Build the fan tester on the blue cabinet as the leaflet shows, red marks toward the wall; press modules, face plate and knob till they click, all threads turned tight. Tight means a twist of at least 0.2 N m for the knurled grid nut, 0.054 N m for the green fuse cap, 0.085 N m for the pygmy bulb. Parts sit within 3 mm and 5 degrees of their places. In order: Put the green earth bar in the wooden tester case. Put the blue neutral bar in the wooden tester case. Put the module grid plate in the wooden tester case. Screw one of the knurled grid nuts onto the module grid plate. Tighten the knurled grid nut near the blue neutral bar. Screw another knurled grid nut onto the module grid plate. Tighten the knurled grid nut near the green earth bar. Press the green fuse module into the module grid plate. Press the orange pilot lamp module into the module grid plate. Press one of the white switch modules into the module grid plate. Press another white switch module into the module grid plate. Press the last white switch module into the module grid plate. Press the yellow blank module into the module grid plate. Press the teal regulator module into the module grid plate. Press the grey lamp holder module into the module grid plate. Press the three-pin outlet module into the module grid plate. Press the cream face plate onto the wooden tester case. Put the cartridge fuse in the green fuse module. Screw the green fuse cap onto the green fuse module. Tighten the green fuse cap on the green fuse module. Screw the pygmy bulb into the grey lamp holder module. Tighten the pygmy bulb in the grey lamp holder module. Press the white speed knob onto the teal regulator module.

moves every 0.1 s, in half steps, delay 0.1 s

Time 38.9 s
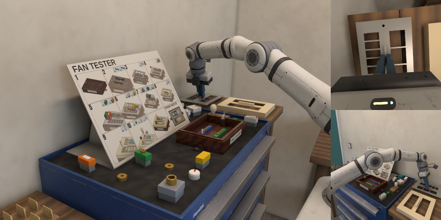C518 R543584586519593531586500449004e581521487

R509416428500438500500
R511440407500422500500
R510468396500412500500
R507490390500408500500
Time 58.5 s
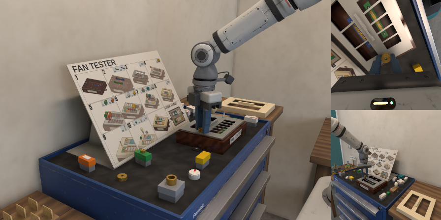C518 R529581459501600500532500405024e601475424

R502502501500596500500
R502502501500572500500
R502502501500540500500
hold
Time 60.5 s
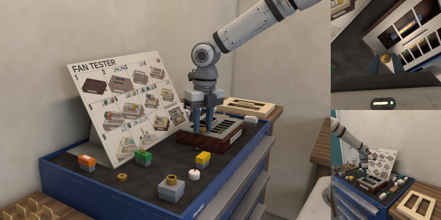C518 R529581459500600500579500561032e601475425

R500498500500384500500
R500498500500384500500
R500500500500384500500
R500500500500384500500
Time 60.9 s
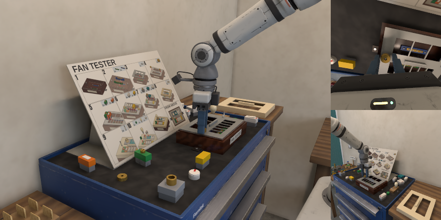C518 R529581459500600500507500600032e601475425

R500500500502386501500
R500500500502386501500
R500500500500384500500
R500500500501384498500
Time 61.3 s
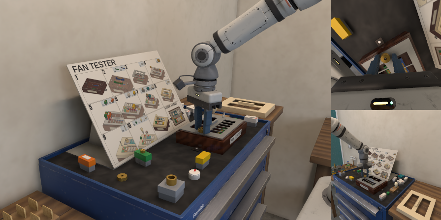C518 R529581459500600500431500572032e601475425

R500500500500384500500
R501498498500384500500
R500498500500384500500
R500500500500388500500
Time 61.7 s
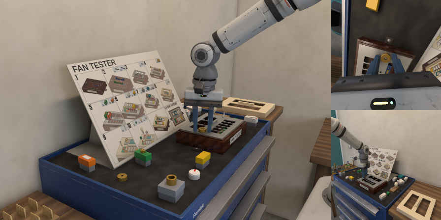C518 R529581459501600500400501497032e601475425

R500500500500406500500
R501500498500432500484
R500500500500484500500
R500500500500538500500
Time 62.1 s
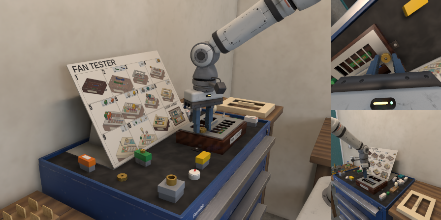C518 R529581459501600500412501453029e601475425

R500500500500582500500
R500500500502604501500
R500500500500614500500
R500500500500616500500
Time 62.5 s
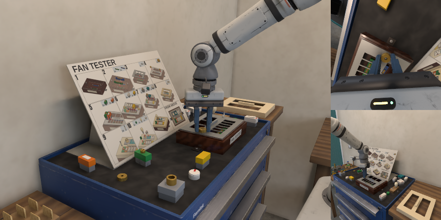C518 R529581459501600500402501519024e601475425

R499500502500616500500
R499500502500616500500
R499500502500616500500
R499500502500616500500
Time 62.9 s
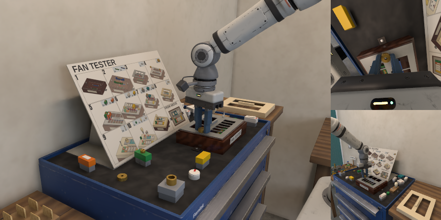C518 R529581459501600500448500586024e601475425

R499500502500616500500
R497500503500616500500
R497500503500616500500
R497500503502616501500
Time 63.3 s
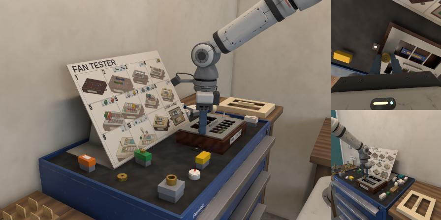C518 R529581459501600500529500596024e601475425

R499500504502616501500
R499500504502616501500
R499500504500616500500
R499500504500616500500
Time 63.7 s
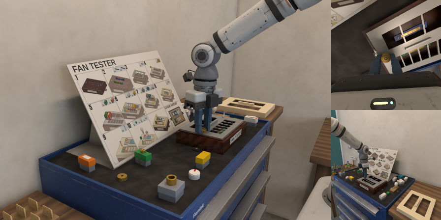C518 R529581459500600500591500542024e601475425

R499500504500616500500
R500500503503616500500
R502500504503616500500
R502500504500616500500
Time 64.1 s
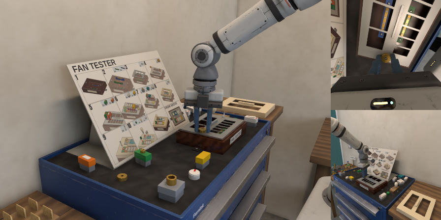C518 R529581459500600500592500460024e601475424

R502500504500616500500
R502500504500616500500
R503500503501616498500
R502500501501612498500
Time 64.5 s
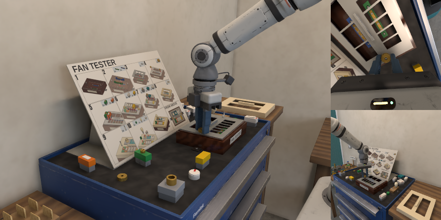C518 R529581459500600500532500405024e601475425

R502500501500594500500
R502500501500572500500
R502500501500540500500
hold
